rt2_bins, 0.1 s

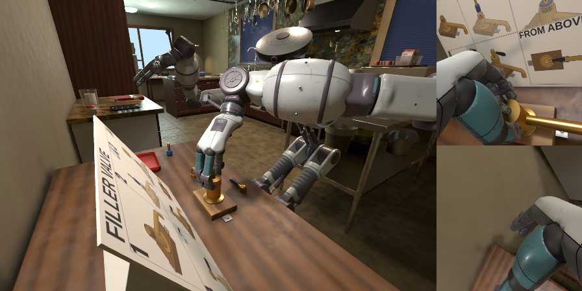R 752 -230 333, 62 69 -37, 54 -72 -44, 119, tips 21 -14 152, 30 130 154, 6 130 155. L 693 340 90, 0 -2 -100, -78 -62 1, 38, tips 22 -28 153, 34 -87 154, 10 -87 155. Camera 886 757 375, -41 -82 -39, -89 45 -1

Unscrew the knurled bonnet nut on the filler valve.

0 128 128 128 128 128 128 0 128 128 128 128 128 128 128 128 128 128 128 128 128 128 162 208 128 128 128 128 128 128 128 128 128
